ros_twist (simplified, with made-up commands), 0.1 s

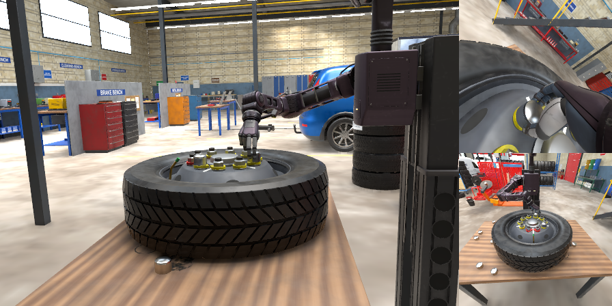R 457 28 243, 0 1 -100, 6 100 1, 36, tips 11 15 104, 20 64 105, 5 62 105, -9 36 47, -19 35 42. Base. Camera 328 1260 463, 17 -97 -17, -99 -16 -3

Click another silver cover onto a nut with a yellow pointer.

twist: {linear: {x: -0.004, y: 0.003, z: -0.038}, angular: {x: 0.00, y: 0.00, z: 0.00}}
gripper: {position: 0.021}
thumb: {thumb_x: 0.000, thumb_y: 0.000, thumb_z: 0.000}
index: {index_x: 0.000, index_y: 0.000, index_z: 0.000}
middle: {middle_x: 0.000, middle_y: 0.000, middle_z: 0.000}
ring: {ring_x: 0.000, ring_y: 0.000, ring_z: 0.000}
little: {little_x: 0.000, little_y: 0.000, little_z: 0.000}
cmd_vel: {linear: {x: 0.000, y: 0.000}, angular: {z: 0.00}}
